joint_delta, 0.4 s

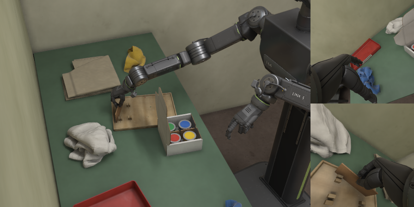R joints 43 30 -27 51 15 -57 44, 650 -424 60, 0 0 -100, 80 -60 0, 0, tips 13 34 104, 20 44 106, 5 45 105, -8 34 51, -18 33 46. L joints 119 57 -113 139 64 -74 86, 430 167 322, 0 0 -100, -100 0 0, 81, tips 13 11 103, 20 -89 104, 5 -90 105, -9 -33 56, -18 -33 50. Torso joints 801. Base. Camera 1160 945 1371, -34 -66 -67, -89 46 0

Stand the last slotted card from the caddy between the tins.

R492519518547527467496500t502512495i498493498m500495497r500500498l500501498 L474491510491498535534483t500487501i500515501m500513500r500500500l500500500
